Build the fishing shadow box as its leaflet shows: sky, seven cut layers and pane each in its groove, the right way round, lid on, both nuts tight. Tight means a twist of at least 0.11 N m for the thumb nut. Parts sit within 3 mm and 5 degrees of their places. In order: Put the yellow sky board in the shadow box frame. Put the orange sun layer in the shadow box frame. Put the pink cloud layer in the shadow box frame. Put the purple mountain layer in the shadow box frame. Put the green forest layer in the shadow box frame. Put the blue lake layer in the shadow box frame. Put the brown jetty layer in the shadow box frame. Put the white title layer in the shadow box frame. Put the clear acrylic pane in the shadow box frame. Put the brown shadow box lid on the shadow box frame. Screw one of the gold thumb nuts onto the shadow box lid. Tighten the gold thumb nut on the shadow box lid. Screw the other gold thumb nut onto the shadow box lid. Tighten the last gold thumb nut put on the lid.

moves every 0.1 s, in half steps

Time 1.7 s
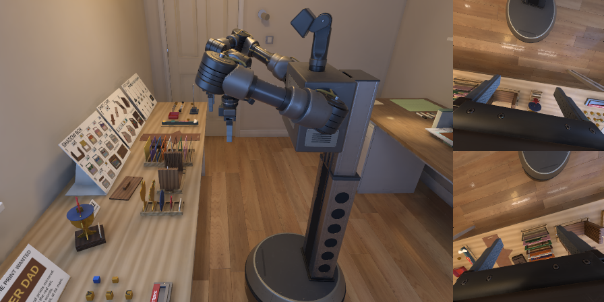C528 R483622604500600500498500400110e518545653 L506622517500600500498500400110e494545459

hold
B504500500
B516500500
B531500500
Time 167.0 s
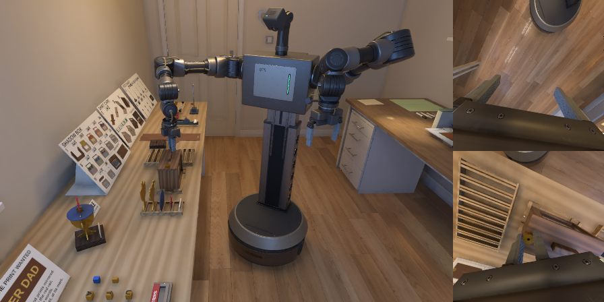C528 R434665566500600500560500420020e421576621 L593617493501600500591499541110e649534512

hold
hold
R500498500500492500514e501488498
R500498500500478500508e503478495
R500498500500442500500e503474495
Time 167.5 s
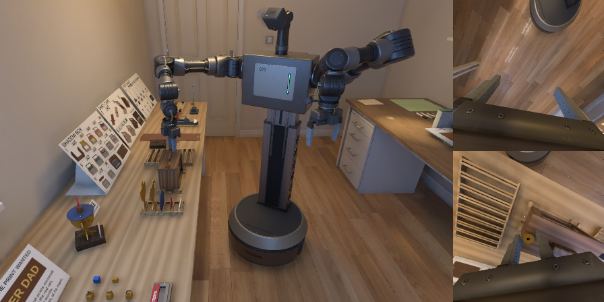C528 R434665566500600500565500424034e422573621 L593617493501600500591499541110e649534512

R500500500500406500500
R500500500500384500500e503480497
R501500502500378500500
R501500502500378500500
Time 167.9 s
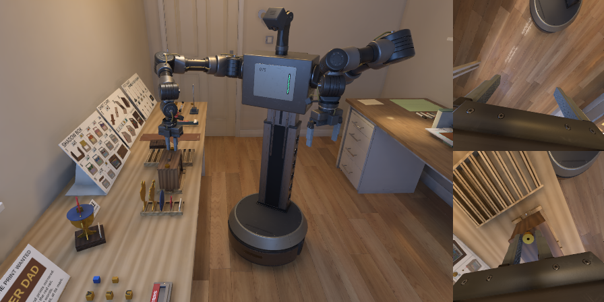C528 R434665566500600500599500484028e422570620 L593618493501600500591499541110e649534512

R500498500500376500500
R500500500500378500500
R500500500500376500500
R500500500501376502500
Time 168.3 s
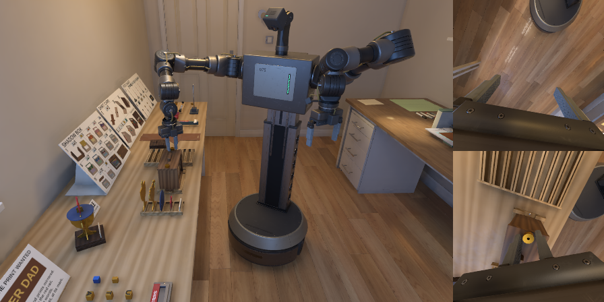C528 R434665566500600500578500563028e422568620 L593617493501600500591499541110e649534512

R500500500501378502500e506482490
R500500500500378500500
R500498500500378500500
R500500500500378500500e499502502
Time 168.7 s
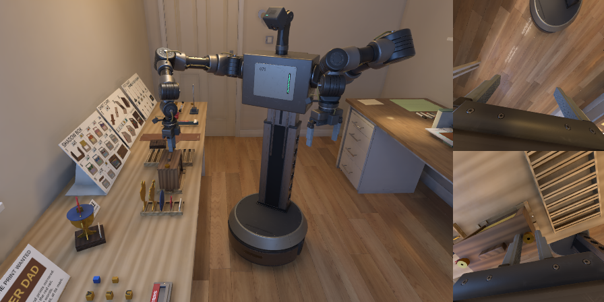C528 R434665566500600500516500599028e423565618 L593617493501600500591499541110e649534512

R500500500500376500500
R500500500500376500500
R500500500501378502500e499502502
R500500500501378502500
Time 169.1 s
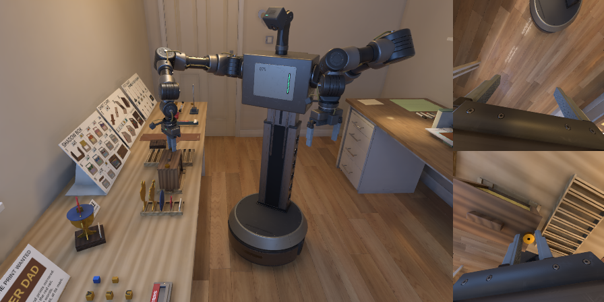C528 R434665566500600500430500571028e423565618 L593618493501600500591499541110e649534512

R501500502500378500500
R500498500500378500500e499500502
R500500500500376500500e497510503
R500500500500378500500
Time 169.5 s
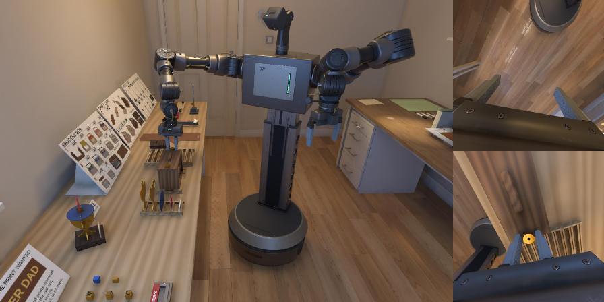C528 R435665566500600500400500495028e423566618 L593617493501600500591499541110e649534512

R501500502500378500500
R500498500500378500500e500502500
R500498500500376500500
R500500500500378500500
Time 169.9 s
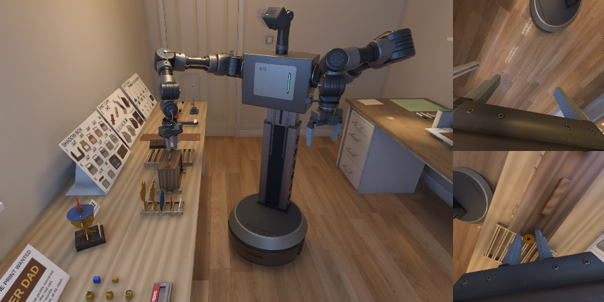C528 R435665566500600500436500423028e423566619 L593618493501600500591499541110e649534512

R500500500500384500500
R501500502500424500500
R500500500500468500500
R500500500
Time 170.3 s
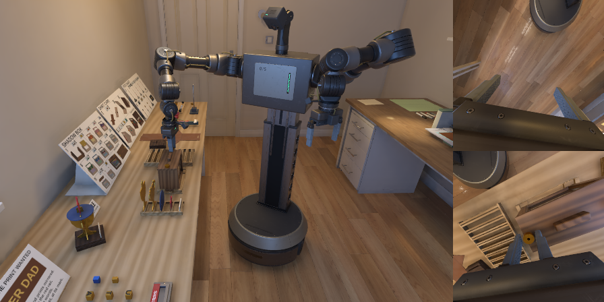C528 R435665566500600500486500401028e423565618 L593618493501600500591499541110e649534512

hold
hold
R500500500500508500488
R500500500500520500500
R500500500500558500500e500502500
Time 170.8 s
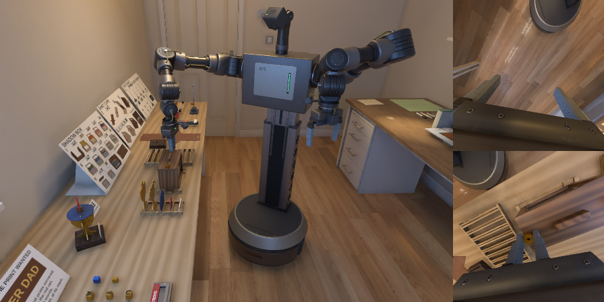C528 R434665566500600500483500401020e423565618 L593617493501600500591499541110e649534512

R500500500500594500500
R500500500500616500500
R500500500500622500494
R500500500500622500500
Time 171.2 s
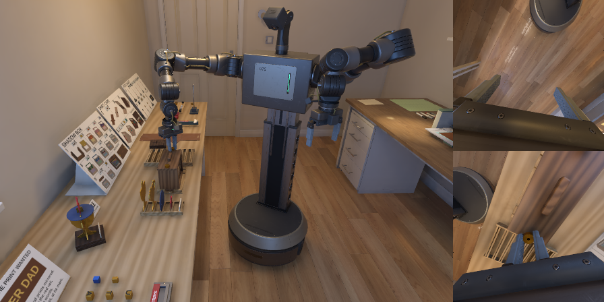C528 R434665566500600500421500438020e423567619 L593617493501600500591499541110e649534512

R500500500500624500500e497510505
R500500500500624500500
R500500500500624500500
R500500500500622500500
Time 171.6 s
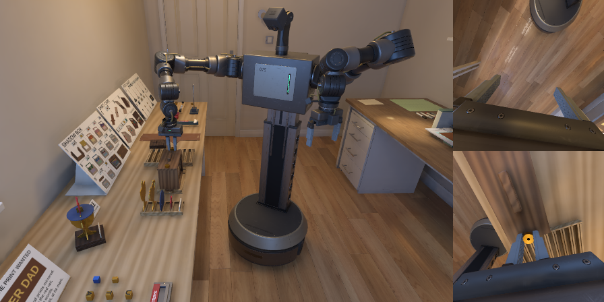C528 R434665566500600500400500507020e422570620 L593618493501600500591499541110e649534512

R502500499500622500500
R502500499500622500500
R502500499500624500500e499498502
R500500500498624501500e499490502
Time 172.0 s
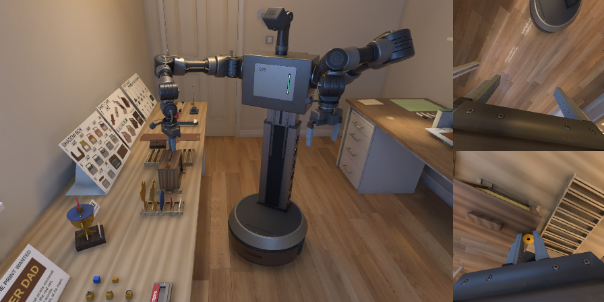C528 R434665566500600500447500584020e422573620 L593617493501600500591499541110e649534512

R500500500500624500500
R500500500500622500500
R500500500500624500500e499498502
R500500500500622500500
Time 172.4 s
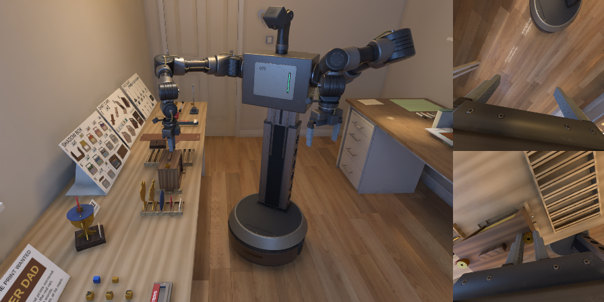C528 R434665566500600500527500596020e422573620 L593618493501600500591499541110e649534512

R500500500500624500500e499498502
R500500500500624500500e499498502
R500500500500624500500e500492500
R500500500500622500500
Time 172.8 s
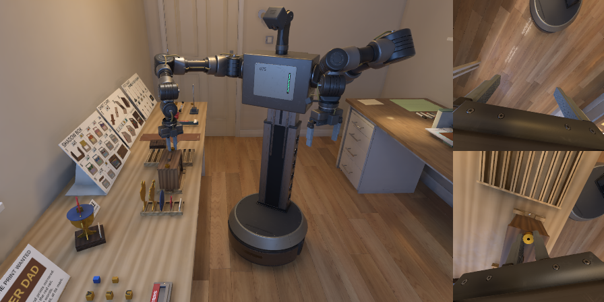C528 R435665566500600500590500544020e422572620 L593617493501600500591499541110e649534512

R500500500500622500500e499506502
R499500498500624500500e500496500
R499500498500622500500
R499500498500624500500e500504500
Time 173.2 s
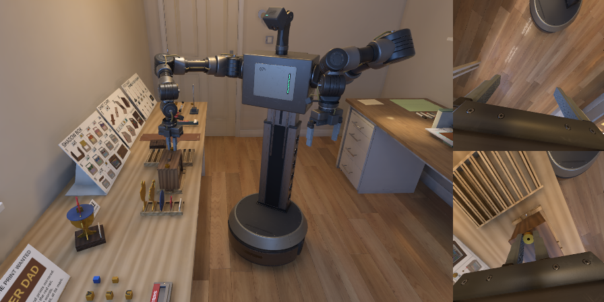C528 R435665566500600500593500464020e422572620 L593617493501600500591500541110e649534512

R500500500498616501500
R500500500498576501500
R500500500500532500500
hold
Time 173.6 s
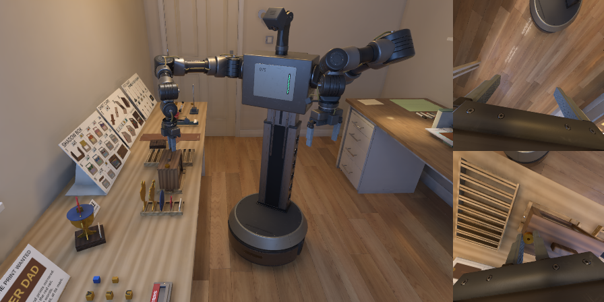C528 R435665566500600500560500420020e421574621 L593617493501600500591499541110e649534512

hold
R500500500500500500500
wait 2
R500500500500492500515
R500500500500480500508
R500500500500442500500e503488495
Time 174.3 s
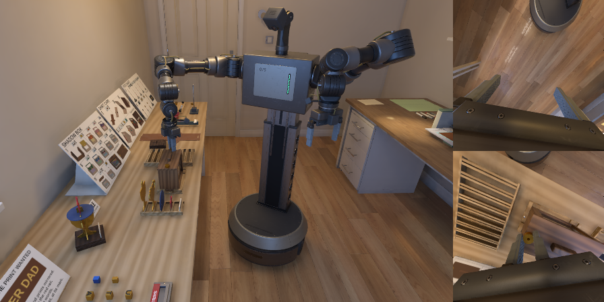C528 R435665566500600500565500424026e421574621 L593617493501600500591499541110e649534512

R500500500500406500500
R500500500500382500500
R500500500500378500500e503486495
R500500500500378500500
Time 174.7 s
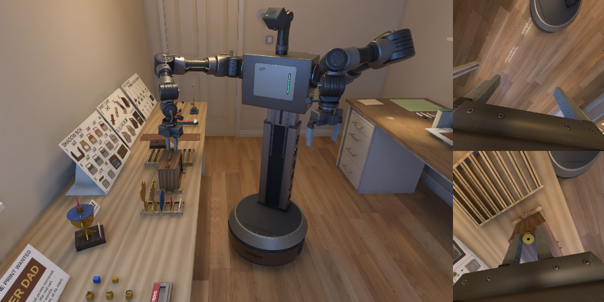C528 R434665566500600500599500485028e422571620 L593617493501600500591499541110e649534512

R500500500500378500500
R501500502501378502500e505482495
R500498500500378500500
R502500499500376500500
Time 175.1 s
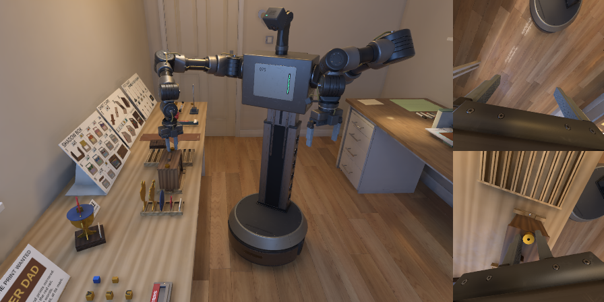C528 R434665566500600500577500563028e423568619 L593618493501600500591499541110e649534512

R502498499500378500500
R501500502500378500500
R498500501500380500500
R500500500500378500500
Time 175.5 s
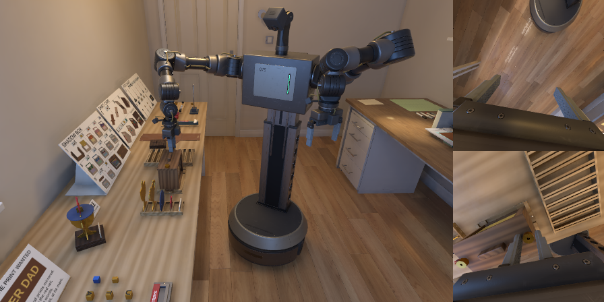C528 R435665566500600500516500599028e423566618 L593617493501600500591499541110e649534512

R500500500500376500500
R500500500500378500500e497508503
R500500500500378500500
R500500500500378500500
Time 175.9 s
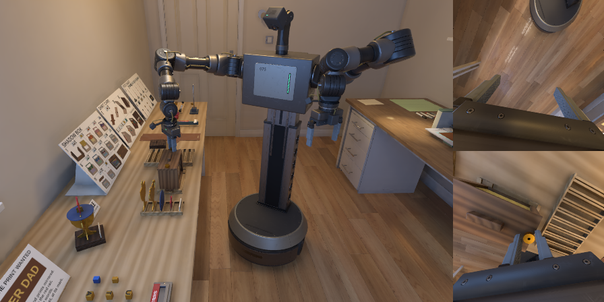C528 R435665566500600500430500571028e423566618 L593617493501600500591499541110e649534512

R500500500498376501500e499498504
R500498500498376501500
R501500502500376500500
R500498500500378500500e500502500
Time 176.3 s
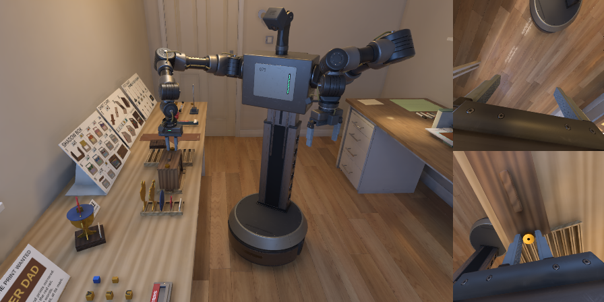C528 R435665566500600500400500495028e423565618 L593617493501600500591499541110e649534512

R500500500500378500500
R500500500500378500500
R500500500501378502500e498506501
R500500500500378500500
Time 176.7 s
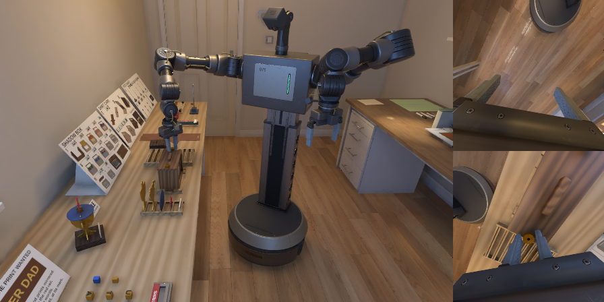C528 R435665566500600500436500423028e423566618 L593617493501600500591499541110e649534512

R500500500500384500500
R500500500500424500500
R500500500500466500500
hold
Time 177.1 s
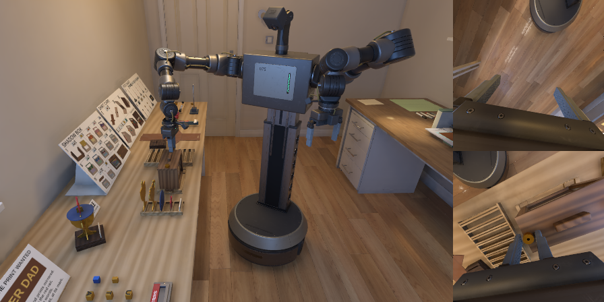C528 R435665566500600500486500401028e423566618 L593618493501600500591499541110e649534512

hold
hold
R501498502500508500488
R500498500500522500500
R500500500500558500500
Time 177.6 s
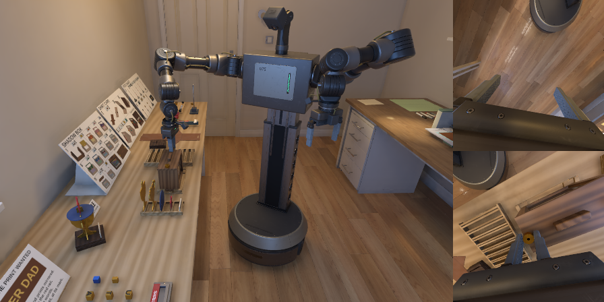C528 R435665566500600500481500402021e423566618 L593617493501600500591499541110e649534512

R500500500500594500500
R500500500500616500500e497510505
R500500500500624500494
R500500500500624500500
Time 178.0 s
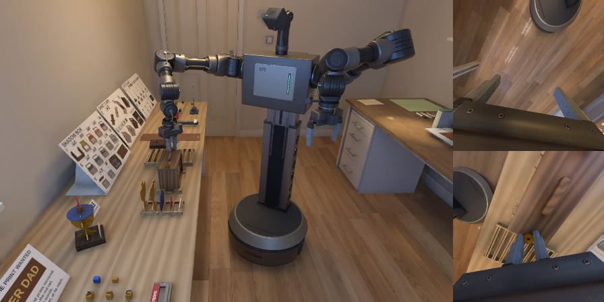C528 R434665566500600500421500438020e423568619 L593618493501600500591499541110e649534512

R500500500500624500500
R500500500500624500500
R500500500500622500500e495512505
R500500500500622500500
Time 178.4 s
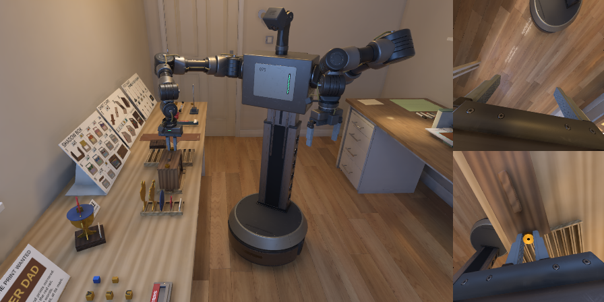C528 R434665566500600500402500517020e422572620 L593617493501600500591499541110e649534512

R500500500500622500500
R500500500500624500500e499502502
R500500500500624500500e500492500
R502500499500622500500
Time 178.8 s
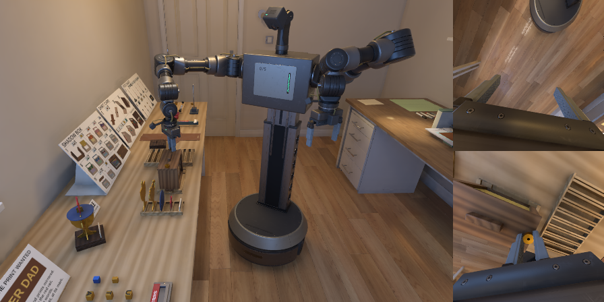C528 R434665566500600500447500585020e422572620 L593618493501600500591499541110e649534512

R502500499500622500500e500502500
R500500500500622500500e500494500
R500500500500622500500
R500500500500622500500
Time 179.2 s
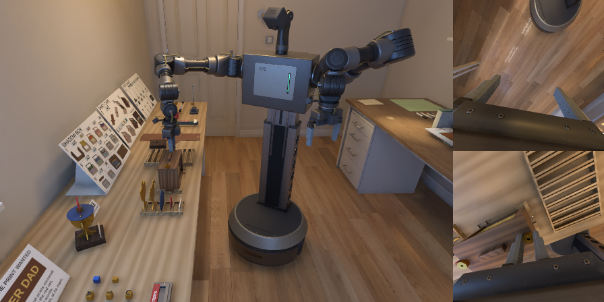C528 R435665566500600500527500596020e422572620 L593617493501600500591500541110e649534512

R500500500500622500500e499500502
R500500500498624501500e502490499
R500500500500624500500
R500500500500624500500e499504502
